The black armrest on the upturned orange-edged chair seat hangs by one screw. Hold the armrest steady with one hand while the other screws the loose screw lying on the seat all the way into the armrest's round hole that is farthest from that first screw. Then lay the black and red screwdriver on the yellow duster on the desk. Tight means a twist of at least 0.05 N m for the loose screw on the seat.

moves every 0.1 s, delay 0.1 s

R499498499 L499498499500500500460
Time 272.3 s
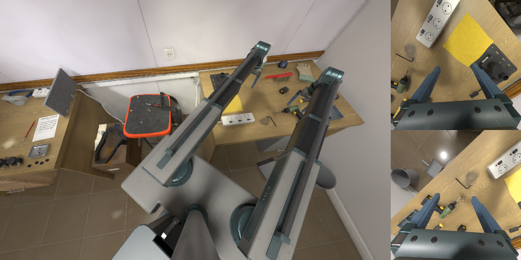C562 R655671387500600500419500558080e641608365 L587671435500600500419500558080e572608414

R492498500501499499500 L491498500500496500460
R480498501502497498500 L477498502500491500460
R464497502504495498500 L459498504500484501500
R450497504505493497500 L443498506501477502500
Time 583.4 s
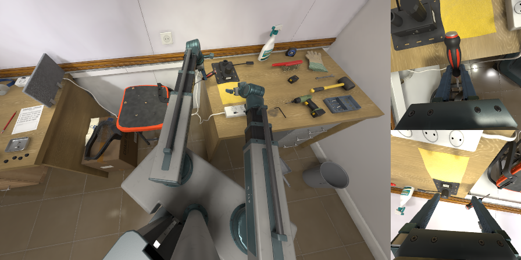C564 R562653395494567574401507486080e563611323 L523670437531595509505508400020e499611406

R564490471505519501500 L546505494499514516500
R564490471505518500500 L546503495500514516500
R564489470506518500500 L547501495501513515500
R564489470506518500500 L546499496502512515500
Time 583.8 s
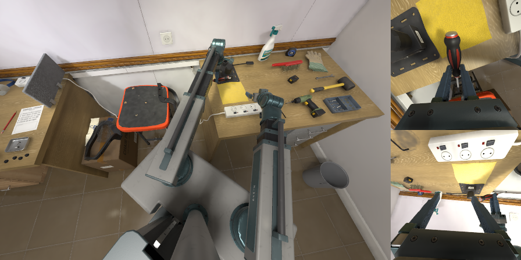C564 R590649383514561578401506514080e574611309 L543673435508600503482504402020e529611409

R564488471506518500500 L546497496503512515500
R564488471506518500500 L546494496503511515500
R561488471506517500500 L544493496503510515500
R550490476505514499500 L537493498504508512500
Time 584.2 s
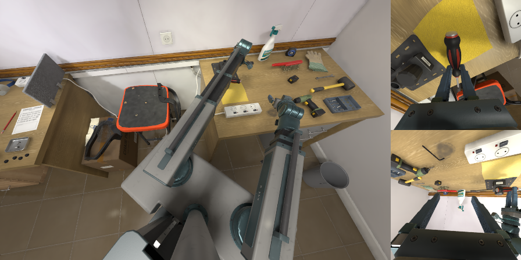C564 R618645370534555576408502540080e585611299 L563673433486599507464502407020e558611407

R536492482504510499500 L526493498503506508500
R518494491502506499500 L513496498
R505497497 L504497499500501501500
L499498500
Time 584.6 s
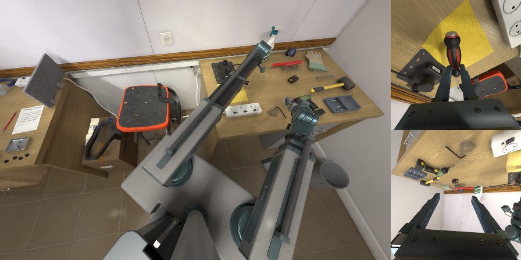C563 R634642363546550573415500553080e592611295 L575671432474596513455500410020e576611404

hold
hold
R500498499
L498498500
hold
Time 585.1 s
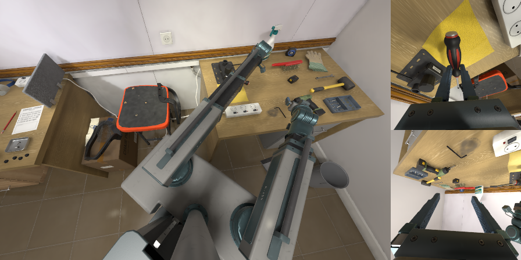C564 R635642363547550573416500554080e592611295 L575671432474596513455500411020e576611405

hold
hold
R499501499 L499500499
R499507499e500508500 L499506499e500508500
R499515499e501516500 L499515499e500516500
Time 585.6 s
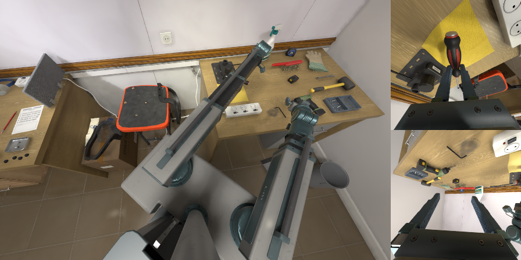C563 R635643363547550573416500554080e592611295 L575671433474596513455500411020e576611405

R500522500e501521501 L500522500e499521501
R500526500e502523502 L500526500e498523501
R499526499501500500500e502522502 L500526499e498522501
R499524499e501522500 L500525499e499522500
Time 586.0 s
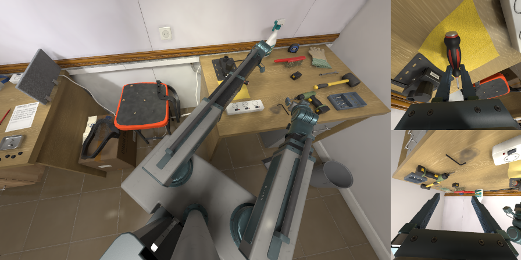C563 R632644366545551573415500553080e591612298 L572672435474596512456500410020e573612407

R500524499e501522501 L500526499e499522500
R500521499e500522500 L500523499e500522499
R499514499e499520498 L499516499e502520498
Re499510499 L499507499e502510499
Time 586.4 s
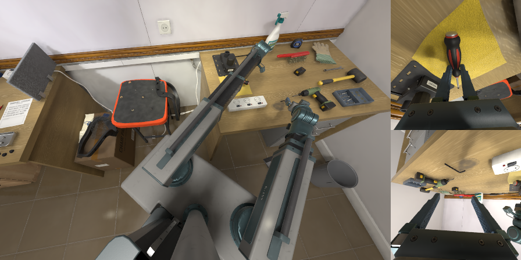C563 R633644363545551573415500553080e591610295 L572672432474596512456500410020e573610405

hold
hold
hold
R500499499
hold
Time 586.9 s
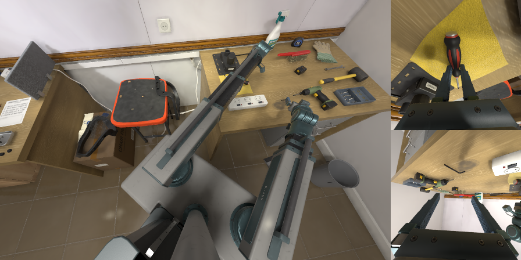C563 R635641366546550573415500553080e593609298 L575670436474596513456500410020e576609408

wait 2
R499500500 L500499499
R499501500 L500500499
R500501499 L500501499
R500501499 L500501500
R500501499 L500501500
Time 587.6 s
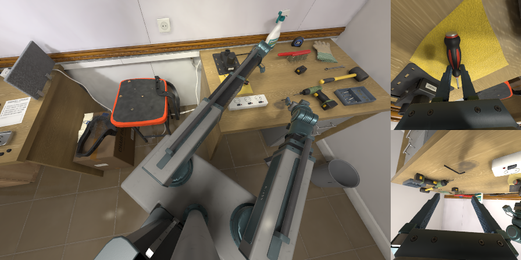C563 R635641366546550573415500553080e593610298 L575670436474596513456500410020e576610408

R499502499 L499501499
R499502499 L499502499
R499503499 L500502499
R500503499 L500502500
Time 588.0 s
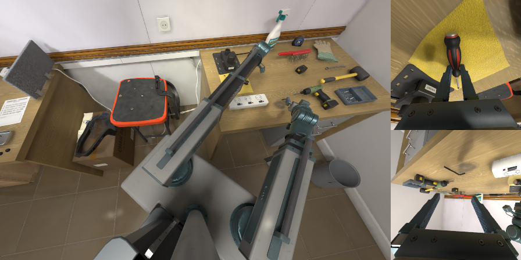C563 R635641366546550573415500553080e593610298 L575670436474596513456500410020e576610408

R500503499 L500502499
R500503500 L499503499
R500498499e500500500 L500498499e500500500
R500497500
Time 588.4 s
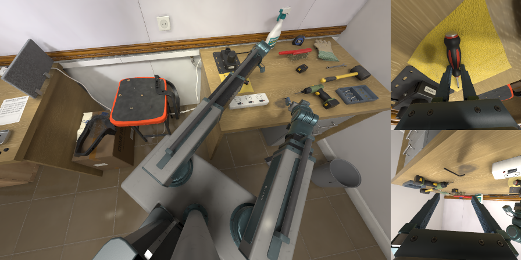C563 R631641364547550573416500554080e589610297 L572670435474596513455500411020e573610407

hold
hold
hold
L499498500500500500530
hold
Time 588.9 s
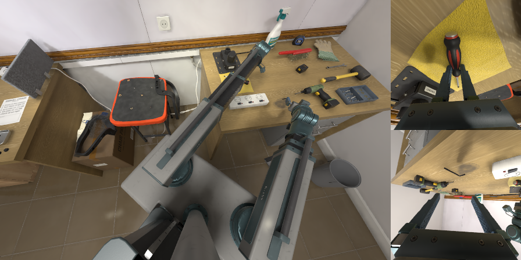C563 R635641361547550573416500554080e592609293 L575670431474596513455500411020e576609403

hold
hold
L500498499
hold
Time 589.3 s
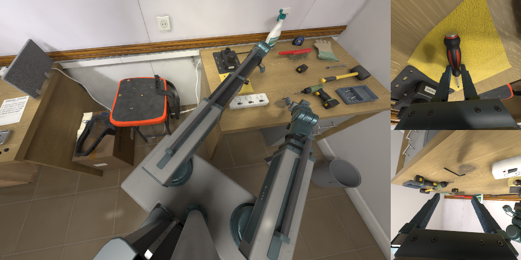C563 R635641361547550573416500554080e592609293 L575670431473596513455499411030e576609403

hold
hold
hold
hold
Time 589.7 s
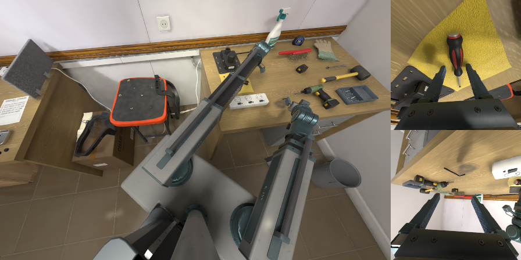C563 R635641361547550573416500554080e592609293 L575670431474596513455499411050e576609403

hold
hold
L500498499
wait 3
R499496499e500497500 L500495499e500497500
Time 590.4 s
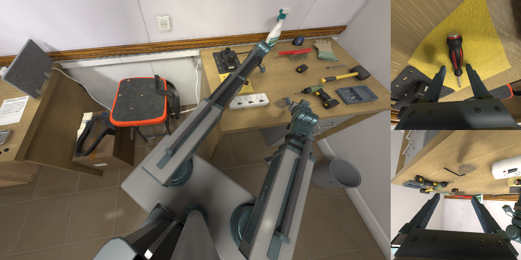C563 R635641361547550573416500554080e592609293 L575670431474596513455499411050e576609403

R499489499e500490500 L500488499e500490500
R500480499e500483500 L500480499e500483500
R500474499e500478499 L499473500e501478500
R499470499e499478498 L499469500e503478499
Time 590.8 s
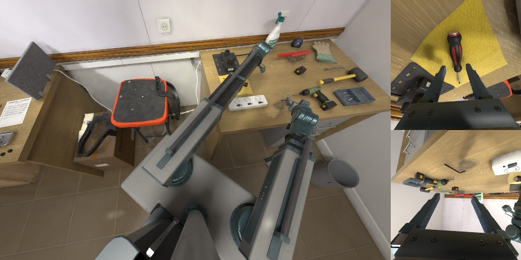C563 R633641363546550574415500553080e591610295 L572669432473596512456499410050e574610405

R499471499e499478499 L500470499e503478499
R500472499e500478500 L500470499e502478499
R500474500e501478501 L499471499e500478500
R500474500e500478501 L499471500e500478500
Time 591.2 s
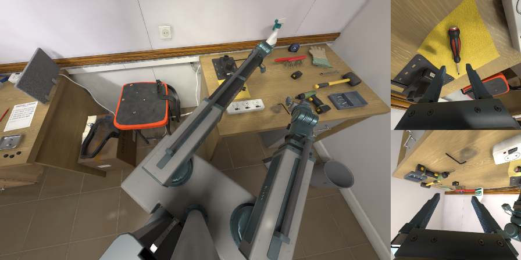C563 R633639365546548574415500553080e590610297 L572668435472595513456499410050e574610407

R499476499e500478501 L500473500e499478501
R499480499e501478502 L500477499e497478501
R499488499e501487502 L499486499e498487501
hold
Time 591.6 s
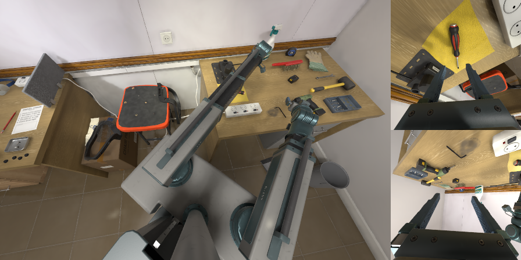C563 R634641362547550573416500554080e592609295 L575670432474596513455499411050e576609405

hold
hold
hold
hold
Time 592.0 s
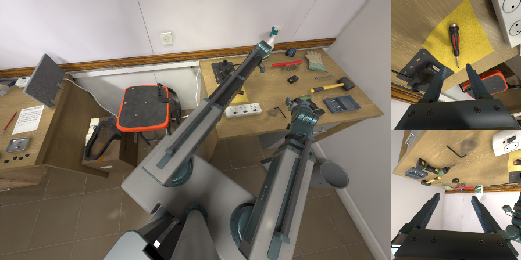C564 R634642362547550573416500554080e592611295 L575671433474596513455499411050e576611405

hold
hold
hold
hold
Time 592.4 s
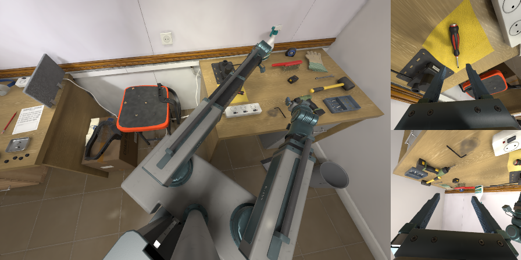C563 R634642362547550573416500554080e592611295 L575671433474596513455499411050e576611405

hold
hold
hold
hold
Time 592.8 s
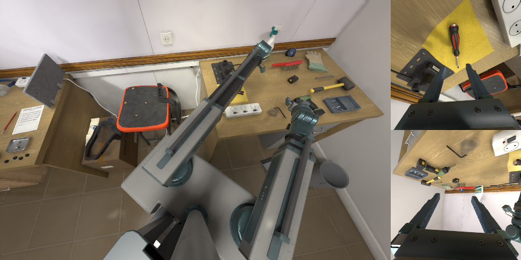C563 R634642362547550573416500554080e592611295 L575671433474596513455499411050e576611405

done
